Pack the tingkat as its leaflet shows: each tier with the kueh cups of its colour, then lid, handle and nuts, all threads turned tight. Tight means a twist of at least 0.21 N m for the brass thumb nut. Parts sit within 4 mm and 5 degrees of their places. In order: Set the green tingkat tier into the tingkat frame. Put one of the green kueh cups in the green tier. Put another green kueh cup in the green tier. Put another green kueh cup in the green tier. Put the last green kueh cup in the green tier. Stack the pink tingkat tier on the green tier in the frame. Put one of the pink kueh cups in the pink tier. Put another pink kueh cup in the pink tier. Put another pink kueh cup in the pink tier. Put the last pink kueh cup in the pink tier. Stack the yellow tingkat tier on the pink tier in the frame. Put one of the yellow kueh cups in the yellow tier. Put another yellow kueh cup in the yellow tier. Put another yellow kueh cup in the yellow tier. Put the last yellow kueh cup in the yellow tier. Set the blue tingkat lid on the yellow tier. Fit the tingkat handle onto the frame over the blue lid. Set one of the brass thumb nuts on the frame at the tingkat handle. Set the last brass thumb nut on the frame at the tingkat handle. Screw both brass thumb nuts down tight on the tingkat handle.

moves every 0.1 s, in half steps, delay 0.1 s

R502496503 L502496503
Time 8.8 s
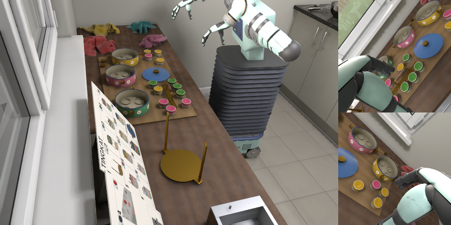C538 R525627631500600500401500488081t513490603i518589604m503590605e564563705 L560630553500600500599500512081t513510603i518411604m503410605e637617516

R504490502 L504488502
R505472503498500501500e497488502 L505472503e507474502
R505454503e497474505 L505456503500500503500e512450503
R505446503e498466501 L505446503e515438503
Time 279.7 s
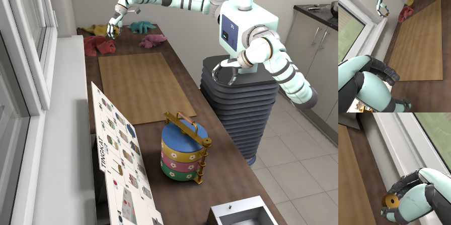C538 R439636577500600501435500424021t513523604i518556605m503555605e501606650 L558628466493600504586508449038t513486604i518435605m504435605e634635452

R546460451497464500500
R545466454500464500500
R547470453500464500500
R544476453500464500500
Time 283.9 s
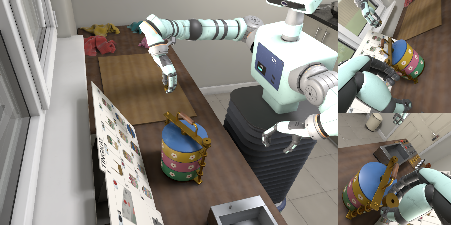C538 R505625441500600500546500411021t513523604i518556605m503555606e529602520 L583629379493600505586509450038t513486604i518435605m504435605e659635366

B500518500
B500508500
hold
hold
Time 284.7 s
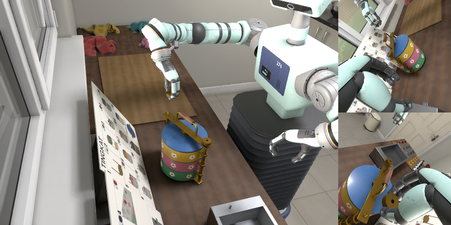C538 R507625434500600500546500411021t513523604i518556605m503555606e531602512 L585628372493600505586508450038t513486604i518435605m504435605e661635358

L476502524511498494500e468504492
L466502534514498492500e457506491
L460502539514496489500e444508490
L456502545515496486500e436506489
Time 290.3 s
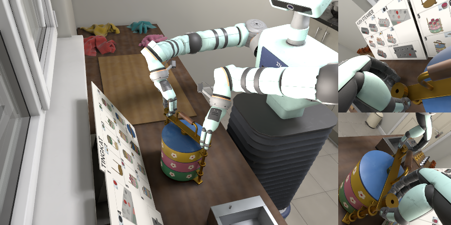C538 R506644435499600500546500411021t514522604i518556605m504555606e530613515 L536643398500600500535501594033t513483604i518438605m504438605e594570373

hold
Lt500499500
R502498503 Lt500496500i500502501m500502501
L502496503500502500500t500493500i500504501m500504501
R502498503500502500500 Li500505500m500504500
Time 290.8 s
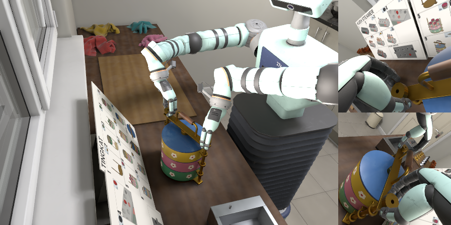C538 R506644435500600500546500411021t514522604i518556605m504555606e530614515 L536643398500600500536500593032t513483605i518438606m504438605e594570373

L502496503t500497500i500507500m500506500
Lt500500499i500507500m500506500
R502498503500502500500 L502498503500502500500i500506500m500505500
Lt500497499i500502499m500501499
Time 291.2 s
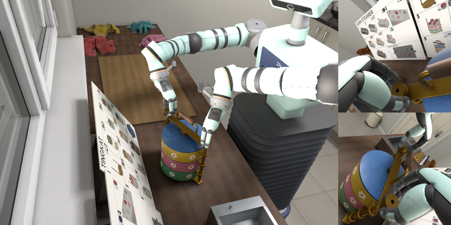C538 R506644435500600500546500411021t513522604i518556605m504555606e530614516 L536643398500600500536500593024t513481605i518445606m504444606e595570372

L502496503t500491499i500504498m500501499
R502498503500504500500 L502496503500504500500t501486497i500507497m500503498
R502498503500514500500 L502496503500512500500t501484496i499510497m500504498
R502498503498528501500 L502496503500526500500t500487497i499508498m500504499
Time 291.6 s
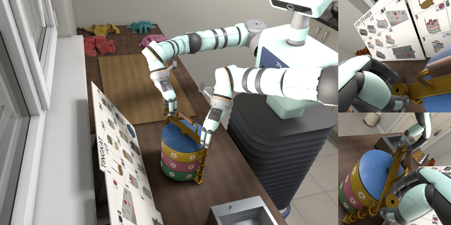C538 R506644435500600500543500410021t513522604i518555605m504555606e529614516 L536643398500600500539500592021t513479604i518445605m504445605e595571372

R501498502500556500500 L501496502500556500500t500490498i499507498m500503499
R502498503500584500500t500513497i500493499m500495498 L501496502500582500500i500508498
R502498503500598500500 L504496502500592500500t500488497m500504499
R504498502498600501500 L504498502500596500500t500486497i500509498
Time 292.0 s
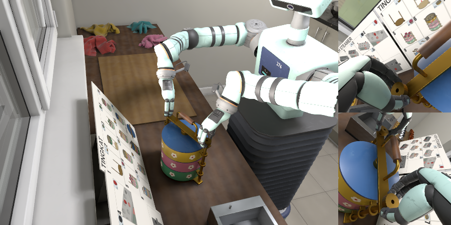C538 R506644435499600501494501400021t512522604i518556605m503555606e527613525 L536643398500600500577500564021t514479605i518445605m503445605e604577364

R504500502498600501500 L503498500501596502500t500486496i499510497m500505498
R503500500499598498500 L503496500501596502500
R503500500499598498500t504512497i499492498 L503496500500596500500
R501498502500600500500 L502498499500596500500t499487497
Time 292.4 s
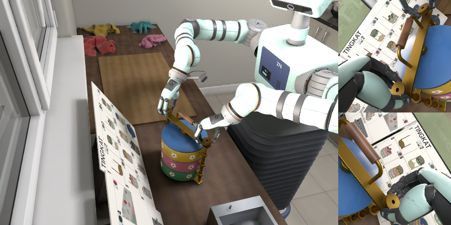C538 R506644435500600500427500431021t511523604i519556605m503556606e527603527 L536643398501600499600499496020t514478604i518445606m503445605e619584356

R503500500501600502500 L500498500503596500500
R503500500501594502500 L500496500503588500500
R503498500501560502500 L500496500502554503500
L498496501501520502500
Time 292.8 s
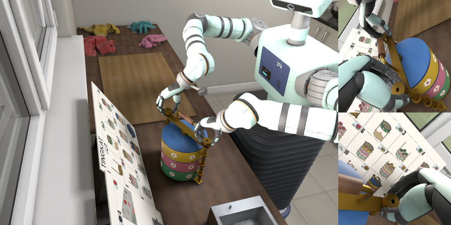C538 R506644435499600499400499494021t512523604i519556606m503556606e532593513 L536643398500600500576500435021t515478605i518445606m503445605e620587355

Lt497487496m501504499
hold
Rt502509498i499494498m500495498 Lt498490497i500508498m501503499
R503496500500500497500t501503499i500498499m500498499 L502496499502498499500t499496499i500503499m500501499
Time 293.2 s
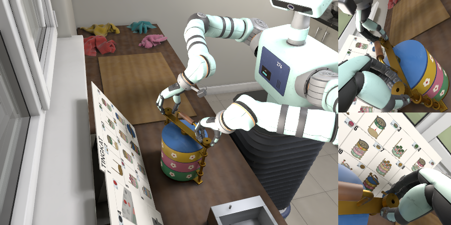C538 R506644435499600500400499498021t512522604i519556606m503556606e533592510 L536643398500600500573500432021t514479605i518445605m503445605e619588355

R501494502t500499500i500501500m500501500 L503498500t501500500i500499500m499500500
R501496502500498497500t500499500i500501500m500501500 Lt500501500i499499500m499499500
R502496503502496499500t500499500i500502500m500502500 L501496502500496500500t500502500i499498500m500498500
R502496503500488500500t500498500i500502500m500503500 L501496502500486500500t500503500i500498500m500497500
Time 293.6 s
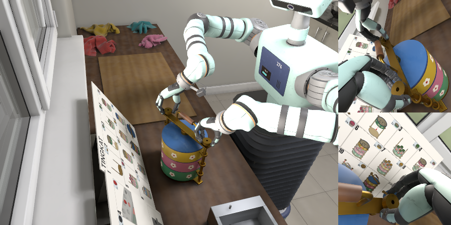C538 R506644435501600500400501497024t512520604i519557605m503557606e533592510 L537643398500600500574500433024t515480605i518443606m503444605e620588355

R502496503500472500500t500494500i500506500m500507500 L502498503500472500500t499506500i500494500m500494500
R502496503500442500500t500495500m500505500 L502498503499444498500t499504500i500494499e508482504
R504496505499416498500t501497500i499503500 L501496504500418497500t498503500
R502496506497402500500 L501494507500406500500t498501500i500499500m501498500
